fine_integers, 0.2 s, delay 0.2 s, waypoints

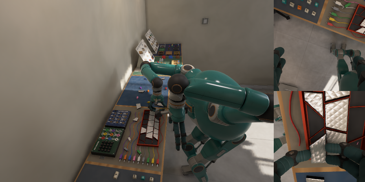R 360 -66 33, 1 -2 -100, 96 -27 2, 23, tips 0 -22 130, 12 18 130, -12 18 130. L 368 379 265, 0 0 -100, 0 -100 0, 126, tips 0 75 145, 12 -74 147, -12 -74 147. Base. Camera 535 865 786, -4 -85 -52, -99 9 -8
36029,-6626,3299,24829,18900,11,2286,0,-2240,12996,1152,1757,13037,-1151,1756,13049,36848,37880,26531,-31415,7,12,12610,0,7514,14544,1152,-7405,14655,-1151,-7406,14654,0,0,0

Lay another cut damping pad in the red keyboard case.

36047,-6427,3099,24767,19140,84,848,0,-1863,12842,1152,1585,12888,-1152,1410,12920,36818,37799,26573,-31420,9,1,12610,0,7514,14544,1152,-7405,14655,-1152,-7406,14654,-32,-41,-1
